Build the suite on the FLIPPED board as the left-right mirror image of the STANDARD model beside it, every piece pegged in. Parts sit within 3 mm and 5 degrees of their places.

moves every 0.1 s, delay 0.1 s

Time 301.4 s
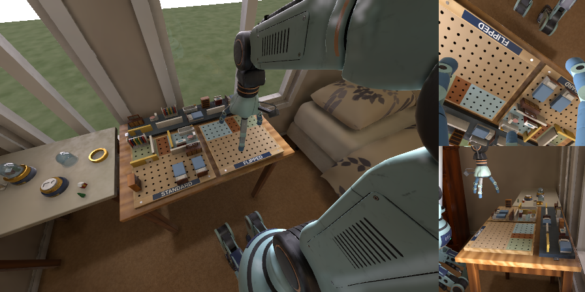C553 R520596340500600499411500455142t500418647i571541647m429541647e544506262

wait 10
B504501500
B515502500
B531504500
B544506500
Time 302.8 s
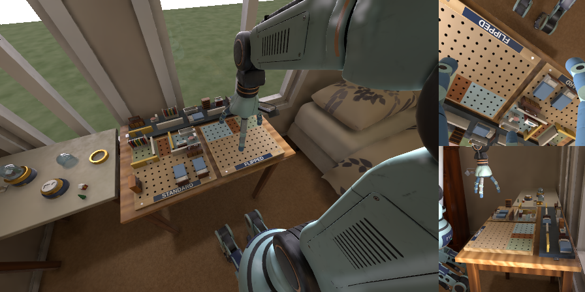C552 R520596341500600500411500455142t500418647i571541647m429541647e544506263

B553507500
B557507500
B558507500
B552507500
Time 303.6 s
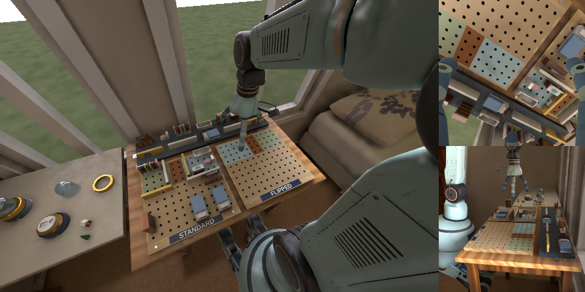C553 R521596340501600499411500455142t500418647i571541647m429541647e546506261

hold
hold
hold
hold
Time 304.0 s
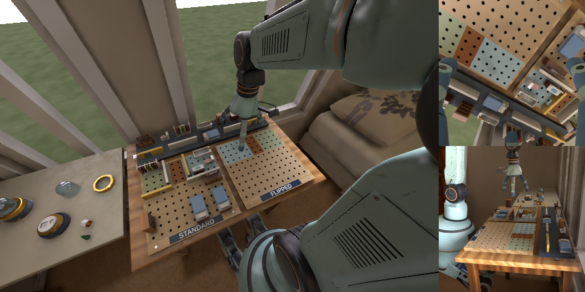C553 R520596340500600499411500455142t500418647i571541647m429541647e544506262

hold
R499499500t500501500i499500500m501500500
R493493501500498500500t500512500i490494500m510494500
R485489501500497500500
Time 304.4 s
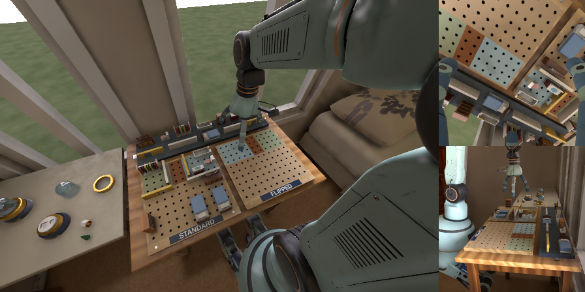C553 R520595340500600499411500454142t500419647i570540647m430540647e544506262

R479492502500495500500t500510499i491495499m509495499
R475497502500493500500t500507499i491495499m509495499
R474501503500492500500t500506500i490495500m510495500
R474504503500492500500t500505500i490494500m510494500
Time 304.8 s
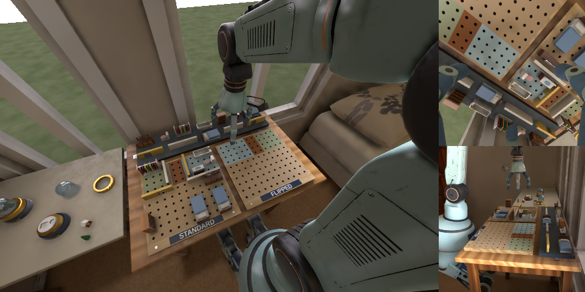C553 R511593341501600500415501447115t500433646i556533646m444533646e544507264

R474505503500491501500t500506500i489494500m511494500
R474506502500490501500t500507500i490494500m510494500
R475506502500490500500t500508500i490494500m510494500
R475507502500489500500t500508500i490494500m510494500
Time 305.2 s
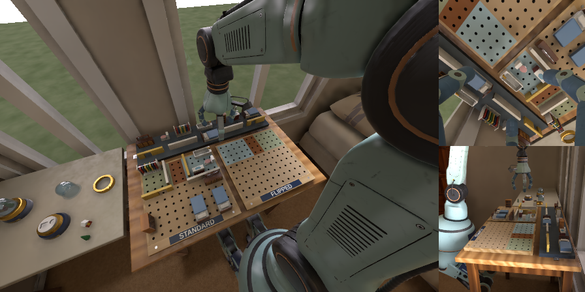C553 R499595342501600500424500435091t500441646i544526647m456526647e541508270

R474507503500488501500t500509500i490494500m510494500
R474507503500488501500t500509500i490494500m510494500
R475507503500488501500t500511500i490494500m510494500
R475507502500488500500t500512500i490494500m510494500
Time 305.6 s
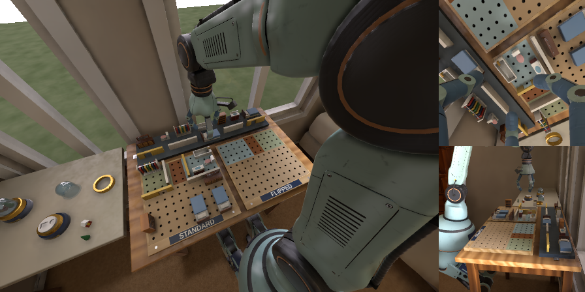C553 R488598343501600500436500423066t500452647i532519647m468519647e537510276

R475507502500488500500t500512500i489494500m511494500
R475507503500487501500t500512500i495497500m505497500
R475507503500487501500t500512500i495497500m505497500
R474507502500487500500t500512500
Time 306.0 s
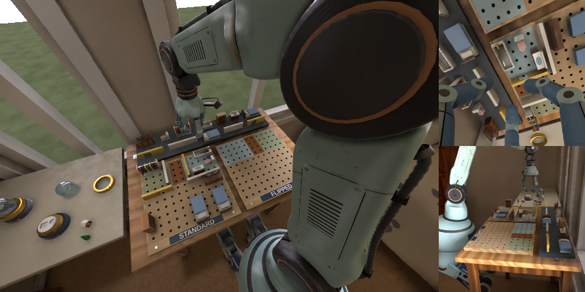C553 R477601344501600499452500412041t500467647i523513647m477513647e531513281

R474508502500487500500t500506498i488493496m512493496
R475508502500487501500t500504500i499499500m501499500
R475508503500486501500t500508498i491495496m509495496
R475508503500486500500t500501501i504503502m496503502
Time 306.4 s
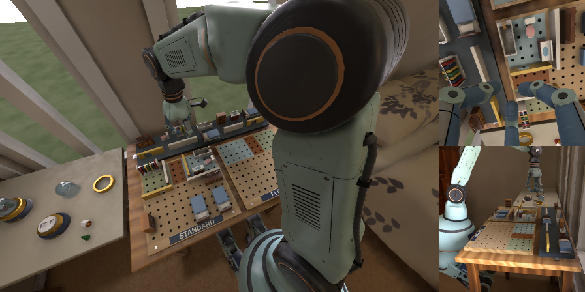C553 R466604345501600499471500404025t500476646i516509645m484509645e524516286

R475508502500487500500
R476508502501487501500i506503502m494503502
R476509503501488501500
R475510502500488500500
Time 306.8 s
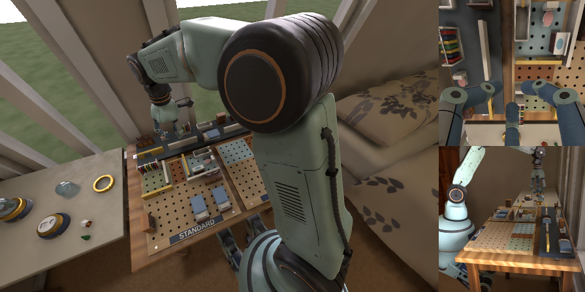C553 R453608346501600500493500400029t500477646i519511647m481511647e515522291

R476511502500488500500
R477511502500488501500
R477512503500488501500
R477513503500489500500
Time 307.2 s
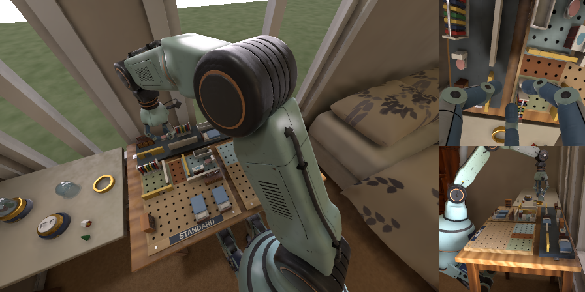C553 R443613347501600500512499401030t500477647i520511647m480511647e508529295

R477514502500489500500
R478514502500490500500
R479515502500491500500
R480517502501491501500
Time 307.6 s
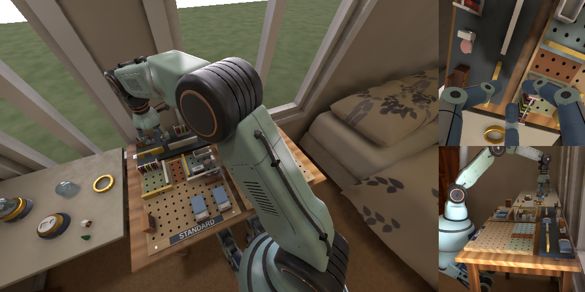C553 R435618348502600499525499403030t500477647i520511647m480511647e502534297

R481519502501491501500
R484520501500493500500
R486524501500494500500
R487526501500495501500
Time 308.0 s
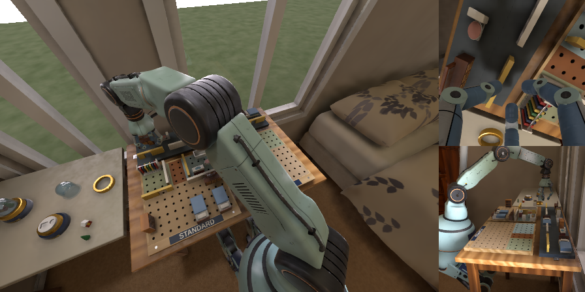C553 R427627349501600500537499407030t500477647i520511647m480511647e495542299

R491526501
R496523501
R499514500
hold
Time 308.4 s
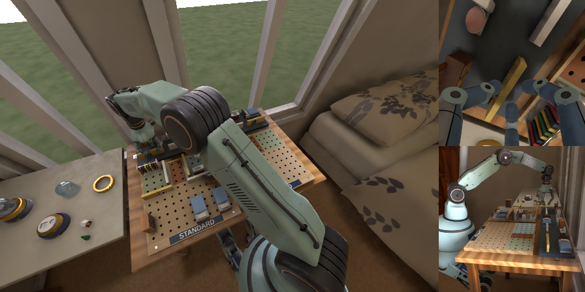C553 R424638349501600500540499408030t500477647i520511647m480511647e491548301

hold
hold
R501507501t500505500i496498500m504498500
R501514501
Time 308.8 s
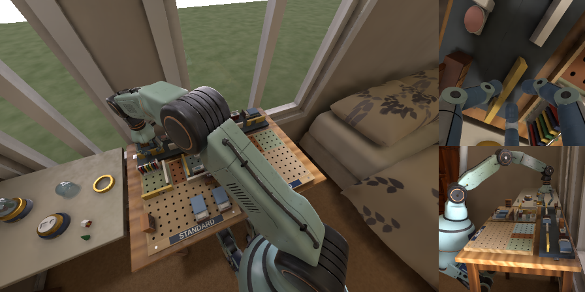C553 R424639349501600500540500408029t500478647i520511647m480511647e490549302

R501514501t500505500i496498500m504498500
R501510500t500505500i496498500m504497500
R500506500t500505500i496498500m504498500
Rt500505500i496497500m505497500
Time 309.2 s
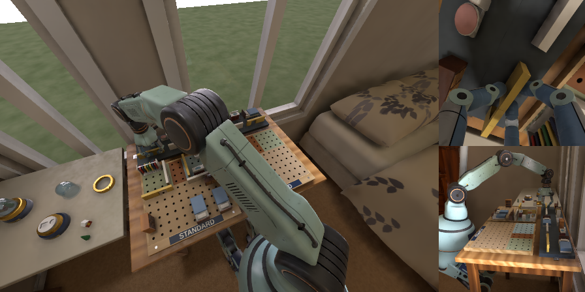C553 R424643349501600500540500408017t500484647i515509647m485509647e490551302

Rt500499500i495497500m505497500
Ri500499500m505497500
Rt500500499i501500499m506496499
Rm506496499
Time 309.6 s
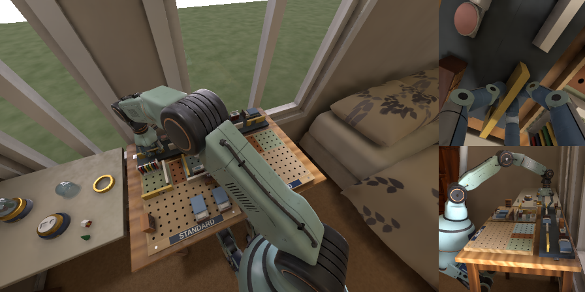C553 R424643349501600500540500408014t500483647i513507647m489507648e490551302

Rm506496499
Ri499500500m502497499
Rt500514494i485491492m515490489
Rt500525486i472484479m528482475
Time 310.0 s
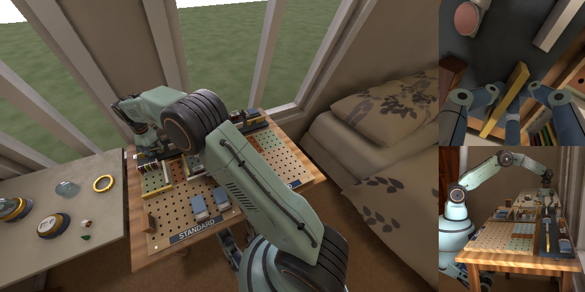C553 R424643349501600500540500408012t500483647i513508646m493506648e490551302

Rt500532478i467480469m534478464
Ri470482471m531478467
Ri470481472m532478466
R500499500t500530480
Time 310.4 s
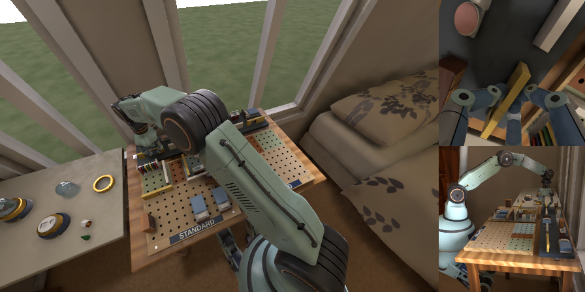C553 R424644349501600500540500408004t500486646i507506643m497506645e490551302

R500495500
R501484500
R505473500500501500500
R518466500500505499500
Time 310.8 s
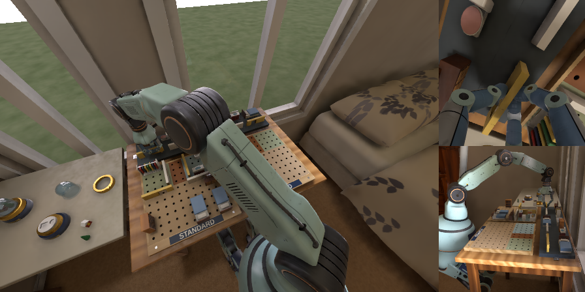C553 R424639349500600500539500408003t500486646i507506643m497506645e490549302

R533463501500510499500
R547470503500515500500
R556480504500519500500
R560489504500522500500
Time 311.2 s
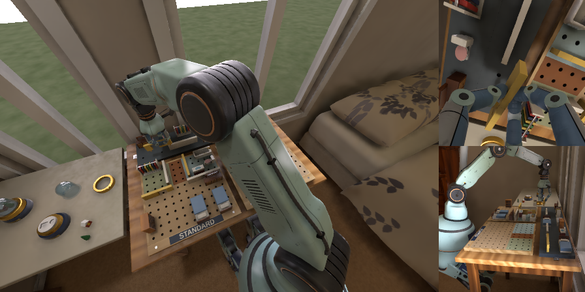C553 R440625350500600500522500403003t500486646i507506643m498506645e501536299

R561495504500524499500
R562499504500527499500
R561501504500528499500
R561503503500528499500
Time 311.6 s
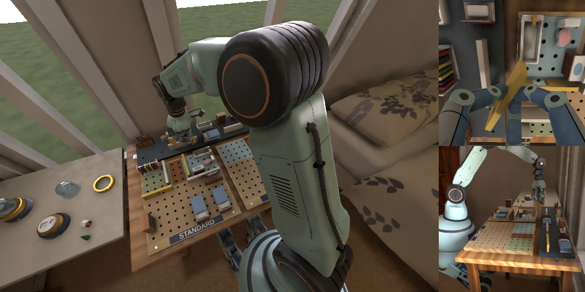C553 R470624352501600500479500402003t500486646i507506643m498506645e520522293

R561504503500529499500
R561505504500529499500
R562506504500528499500
R562506504500527499500
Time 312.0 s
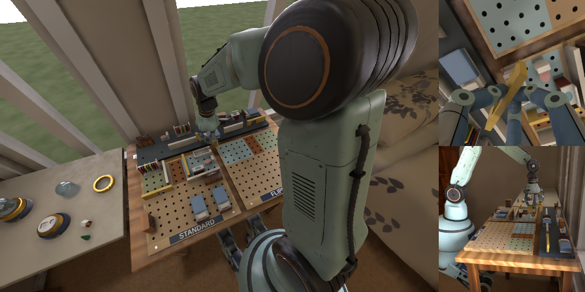C553 R493625354501600500444501417003t500486646i507506643m498506645e528517290

R562506504501526499500
R561508504501524499500
R560511504500522499500
R553517503500519499500
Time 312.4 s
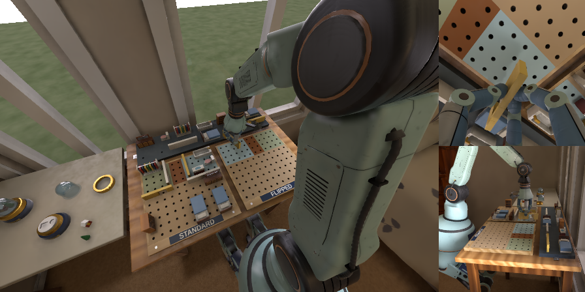C553 R523629356501600500415501447003t500486646i507506643m498506645e538514288

R543521502500515499500
R525522502500508499500
R510520501
R502512501501500499500
